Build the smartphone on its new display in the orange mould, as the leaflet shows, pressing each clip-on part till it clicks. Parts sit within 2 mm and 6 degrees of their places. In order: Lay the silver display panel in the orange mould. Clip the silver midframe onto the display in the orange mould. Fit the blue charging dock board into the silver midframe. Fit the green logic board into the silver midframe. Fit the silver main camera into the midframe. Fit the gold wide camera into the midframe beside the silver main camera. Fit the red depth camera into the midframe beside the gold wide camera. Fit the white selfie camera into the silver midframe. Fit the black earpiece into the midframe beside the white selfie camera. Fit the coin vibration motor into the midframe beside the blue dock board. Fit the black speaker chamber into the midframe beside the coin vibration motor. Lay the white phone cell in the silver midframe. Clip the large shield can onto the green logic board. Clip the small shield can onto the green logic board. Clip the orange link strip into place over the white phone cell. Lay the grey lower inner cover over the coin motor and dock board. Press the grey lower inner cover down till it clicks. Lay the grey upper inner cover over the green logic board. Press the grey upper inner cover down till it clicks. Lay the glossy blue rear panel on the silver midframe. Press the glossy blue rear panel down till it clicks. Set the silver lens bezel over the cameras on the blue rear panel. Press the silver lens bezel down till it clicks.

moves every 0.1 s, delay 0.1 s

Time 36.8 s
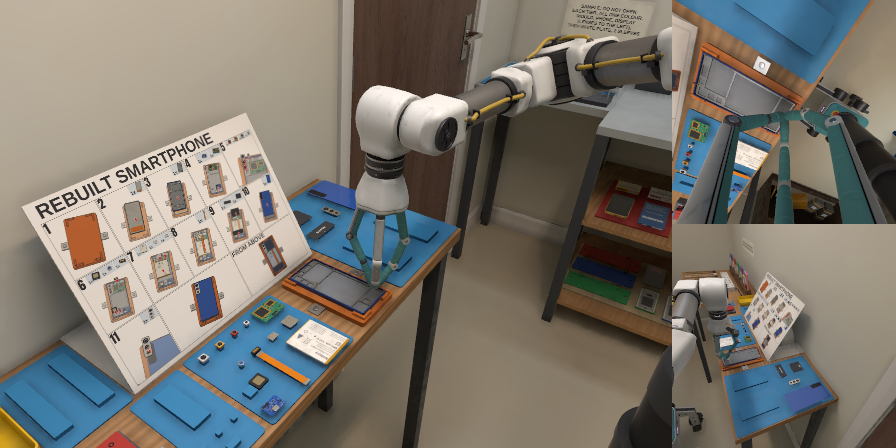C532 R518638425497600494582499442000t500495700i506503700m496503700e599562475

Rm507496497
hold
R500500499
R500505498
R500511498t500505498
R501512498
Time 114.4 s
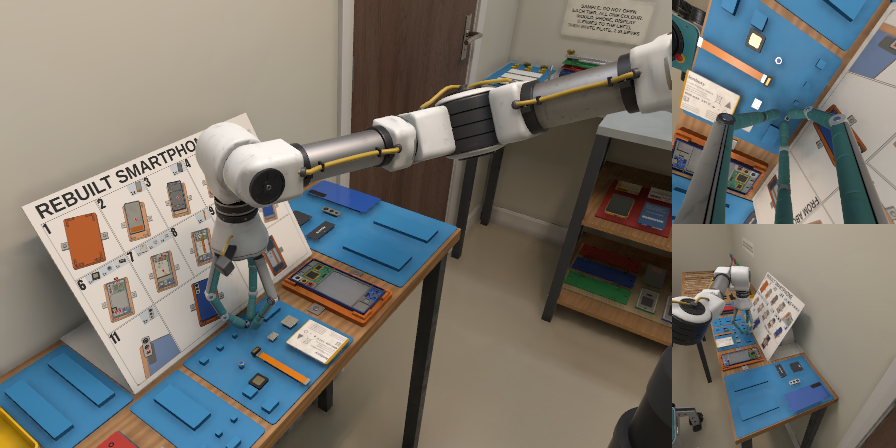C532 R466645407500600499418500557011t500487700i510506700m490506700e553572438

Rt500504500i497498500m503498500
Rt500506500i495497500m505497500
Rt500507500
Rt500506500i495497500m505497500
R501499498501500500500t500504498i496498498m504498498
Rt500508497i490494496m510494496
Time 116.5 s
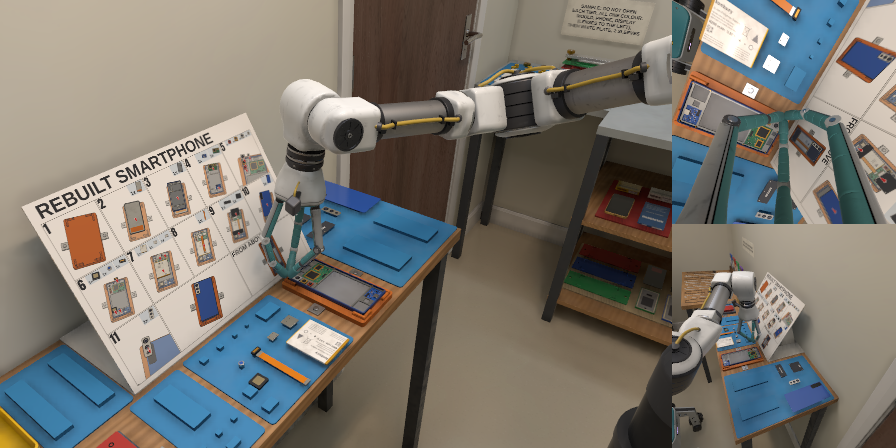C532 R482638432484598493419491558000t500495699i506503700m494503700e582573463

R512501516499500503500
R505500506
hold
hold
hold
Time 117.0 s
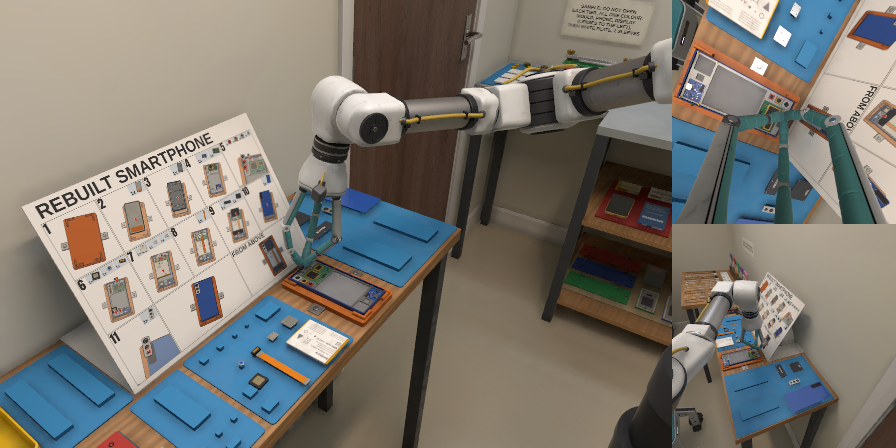C532 R487639440479597491420488558000t500495699i506503700m494503700e592574467

R499505500499499497500
R498510500498498495500
R498510500
R499506499
R501504499
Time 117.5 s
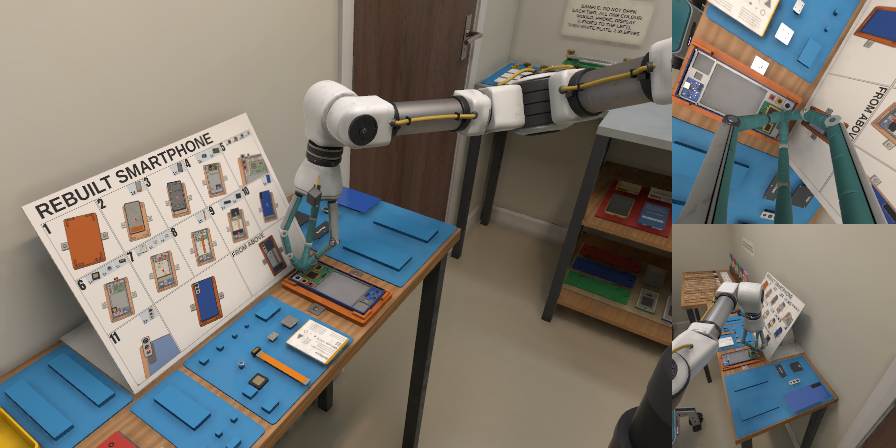C532 R487642440483598489418492557000t500495699i506503700m494503700e589574466

R501503498
R502502498
R503500498
hold
R502499500500500499500
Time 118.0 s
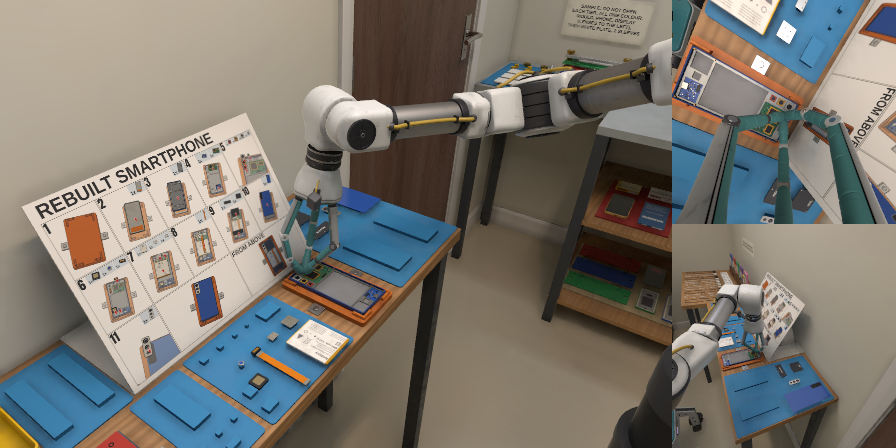C532 R487644440483598489418493557000t500495699i506503700m494503700e590575466

R500499500500500497500
R499499500500500494500
R498499499500500492500
R497499499500500491500
R497499499500500491500
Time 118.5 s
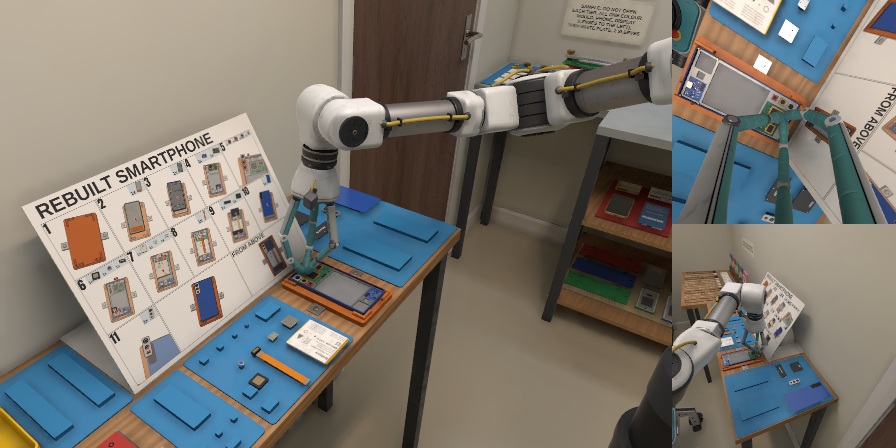C532 R487644440489599488418497557000t500495699i506503700m494503700e586574465

R497499499500500492500m506497498
R497499499500500492500
R498499499500500492500
R498498498
hold
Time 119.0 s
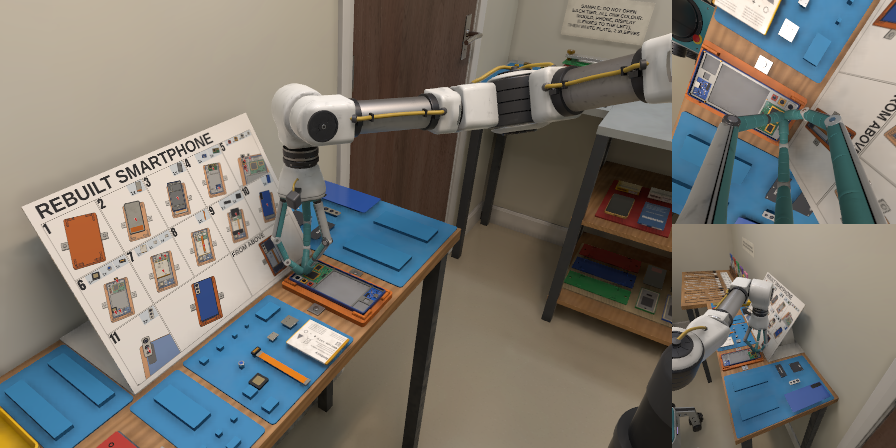C532 R487644440502599488418509557000t500495699i506503700m494503700e577571461

hold
hold
hold
hold
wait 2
Rt500503499i494498498m505497498
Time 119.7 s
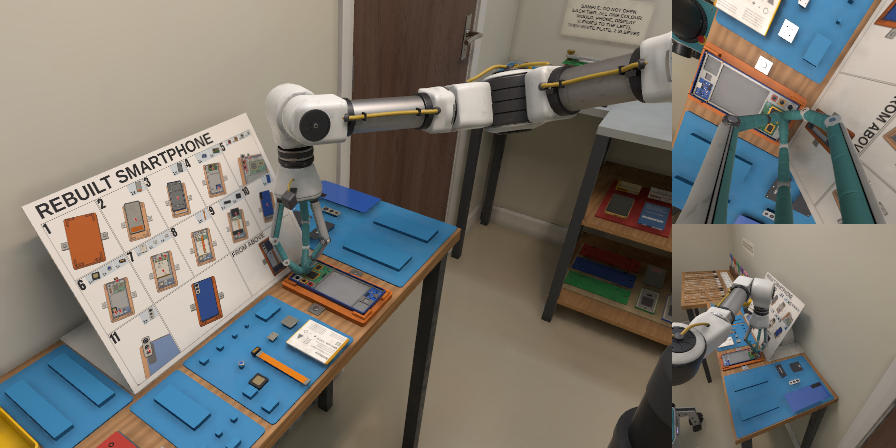C532 R487644440504599488419510557000t500495699i506503700m494503700e575571460

Rt500498500i499500499m501500499
Rt500493500i504503499m495503499
Rt500491500i506504500m494504500
Ri506504500
hold
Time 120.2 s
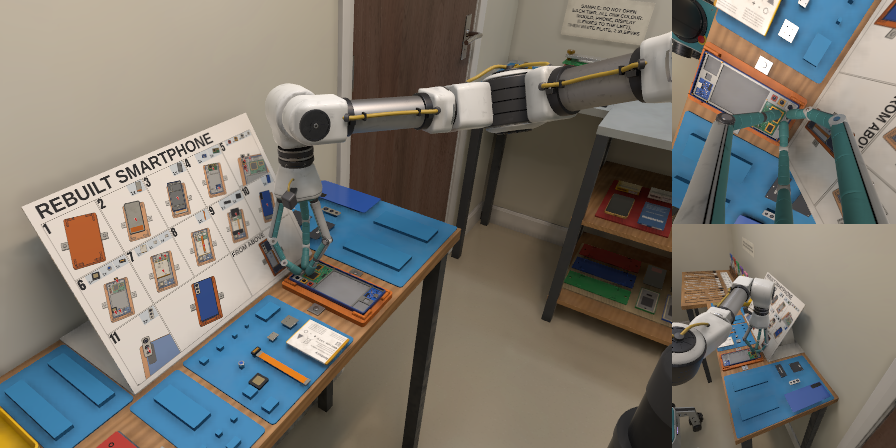C532 R487644440504599488419510557012t500487699i511506699m490506699e575571460

Rm498502500
Rm498502500
R500495499501500500500m497502500
R499488500m498502501e497492503
R496483502503500501500m499501501
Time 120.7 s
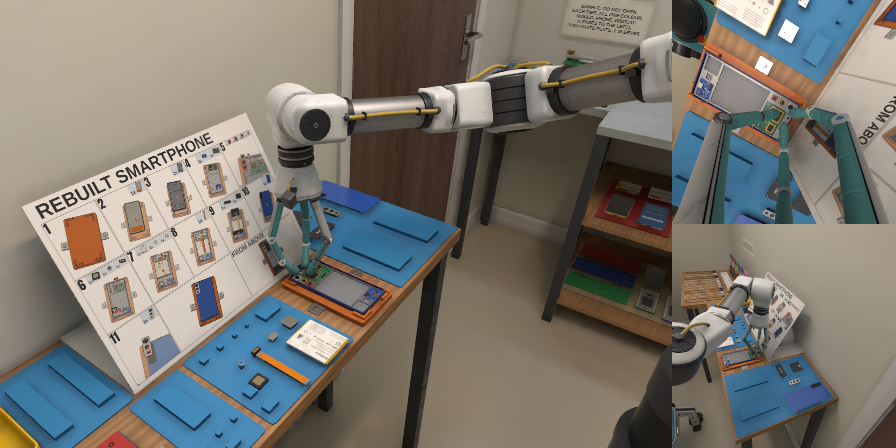C532 R487643440504599488419510557017t500485699i513507699m487507699e575571460

R492482505505500502500m501500500
R492487505505499502500m501499500
hold
R498497501502500500500
hold
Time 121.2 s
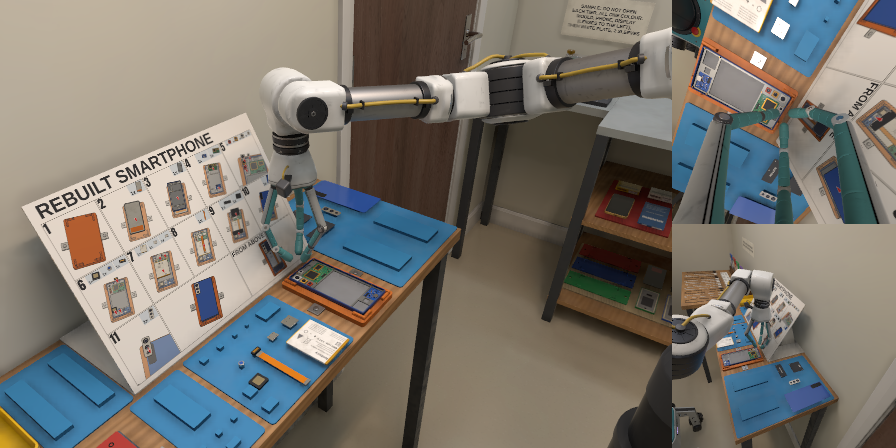C532 R484638443502600494418505557017t500485699i513507699m487507700e573567461

hold
hold
R497497484t500497500i502501500m498501500
R493495468
R489494451500500499500i502501500m498501500
R487494444
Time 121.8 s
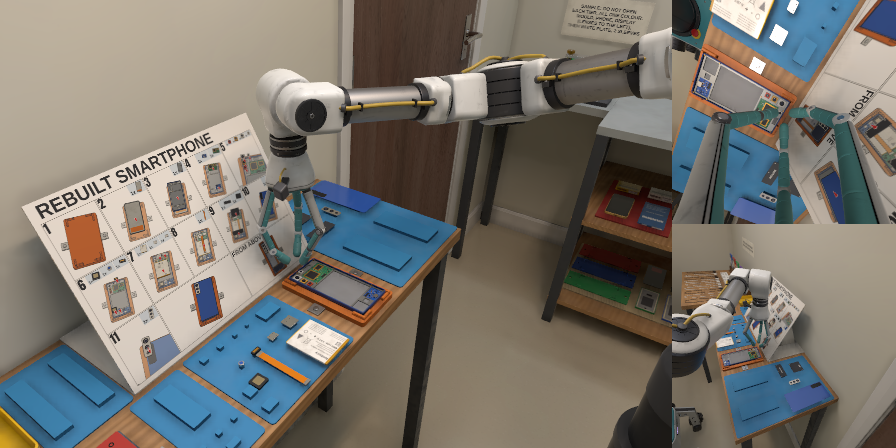C532 R483637439502600494418505557020t500483699i514508699m486508700e571568460

R485495441500500498500
R485496441e471501473
R485497440501500498500e471500471
R486499440e472500470
R486501442500499499500
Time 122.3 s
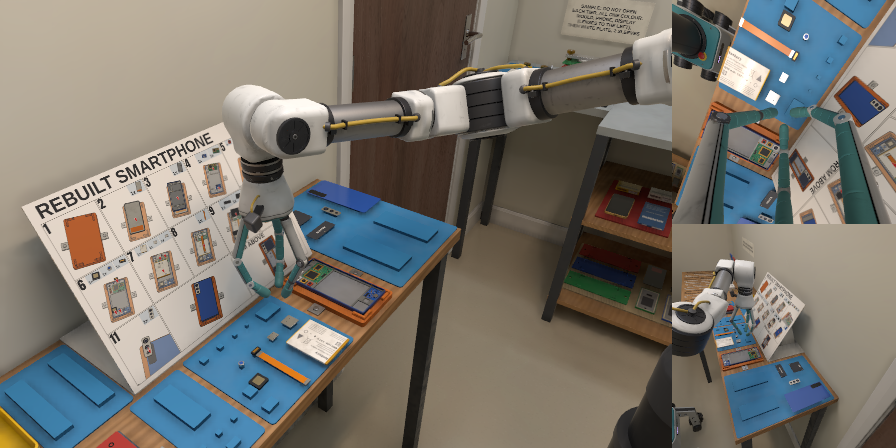C532 R476635413505600495418507557022t500482699i515509699m485509700e559569448

R487503447500499499500
R489503455
R493502465500500499500
R496501479
hold
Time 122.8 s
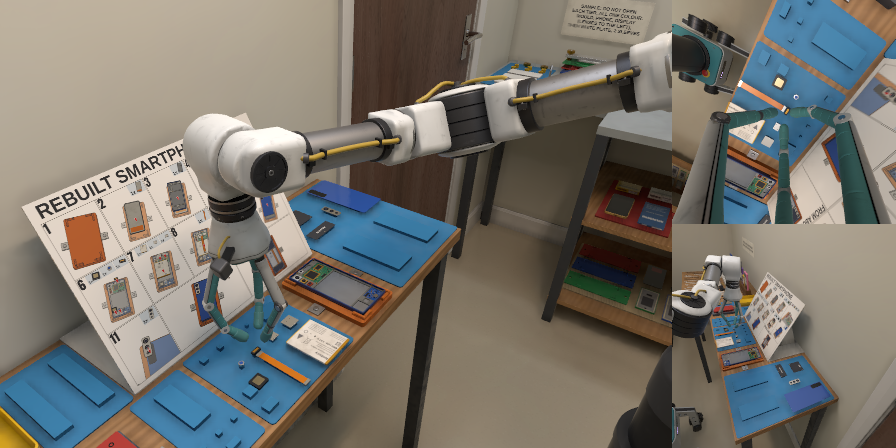C532 R471637391507600495418509557022t500482699i515509699m485509700e549570434

hold
hold
hold
hold
R504510504500501500500
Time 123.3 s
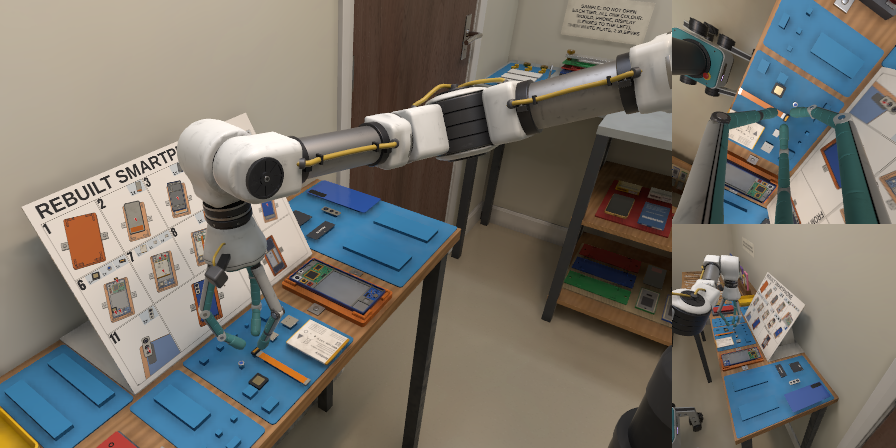C532 R471637389507600495418509557022t500482699i515509699m485509700e548570433

R506521508
R506523507
R503516503
hold
hold
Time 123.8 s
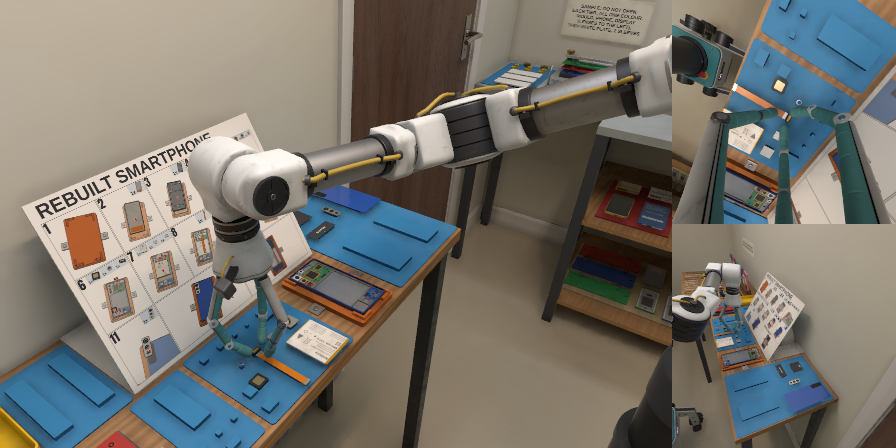C532 R472644391507600495419509558022t500482699i515509699m485509700e551573434

hold
R500500499
R499500499
hold
hold
hold
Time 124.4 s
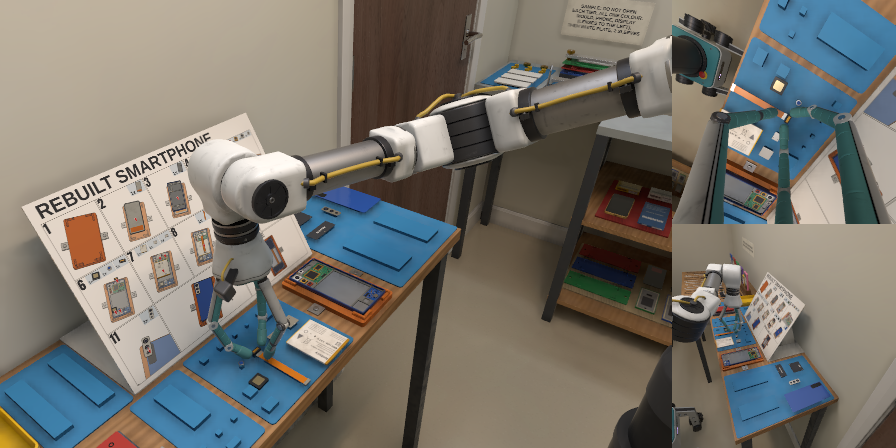C532 R472645391507600495419509557022t500482699i515509699m485509700e551574434

Rt500502500i498499500m503498500
Rt500505500i496498500m505497500
Ri496498500m505497500
Rt500505500i496498500m504498500
Rt500501500m503498499
Rt500505498i493496497m508496497
Rt500507497i490494496m511494495
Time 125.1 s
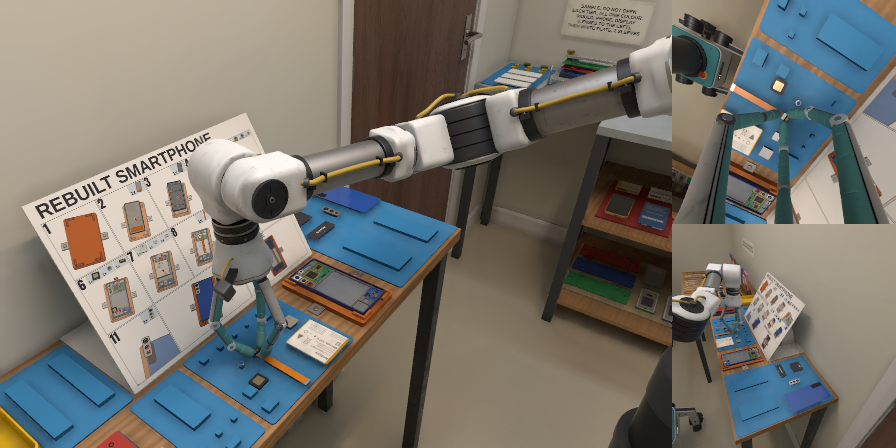C532 R472645391507600495419509557010t500489699i511506700m490505700e551574434

Ri489495496
Ri489496496m511497496
hold
hold
hold
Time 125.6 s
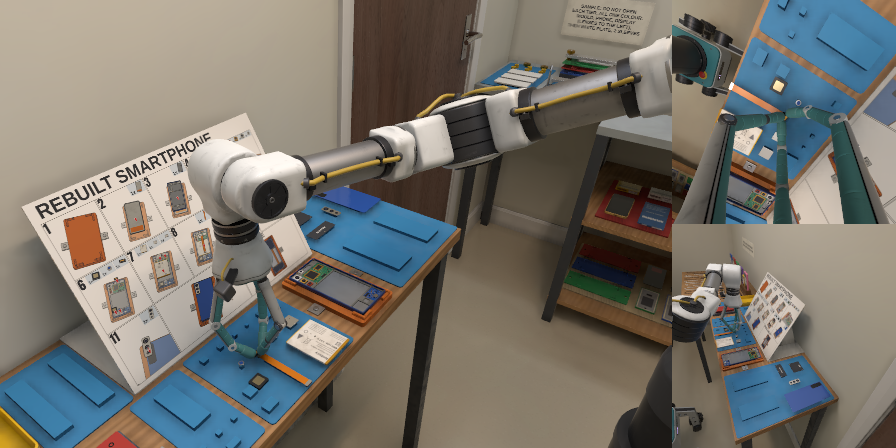C532 R472645391507600495419509557005t500495697i511504699m491501699e551574434

hold
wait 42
R501497499
R501494500
R503485505500500501500
R505478513
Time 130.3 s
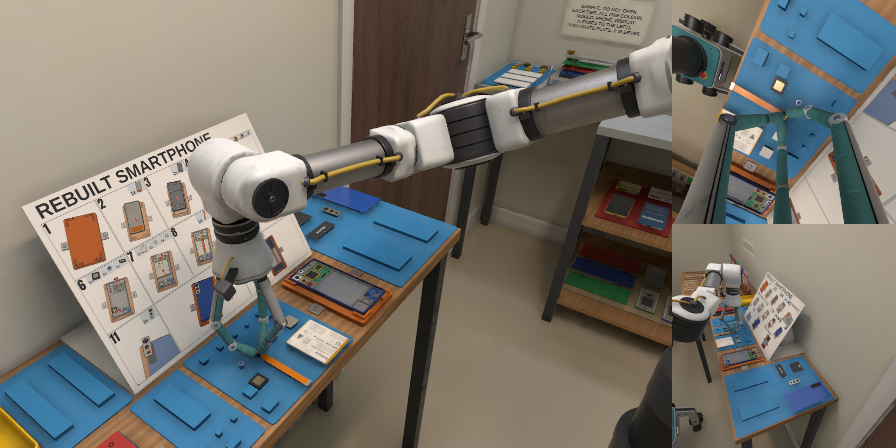C532 R472644392507600495419509557005t500495697i511503699m491501699e551574434

R511479531500500503500e517492530
R517485547499500504500
R521491558499500504500
R522495561499500504500
R522498561499500504500
